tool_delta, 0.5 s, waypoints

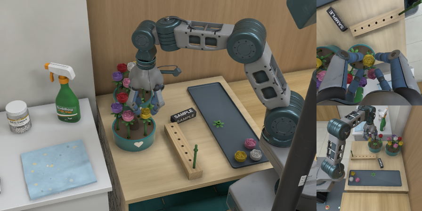R -24 872 1071, 0 100 0, -71 0 -71, 51, tips 0 -35 158, 35 0 158, 0 35 157, -34 0 157. Base. Camera 1059, 1 63 78, 100 -2 0

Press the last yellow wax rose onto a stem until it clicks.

R585442506500500500501t500500500i500500500m500499500r500500500 B500500499
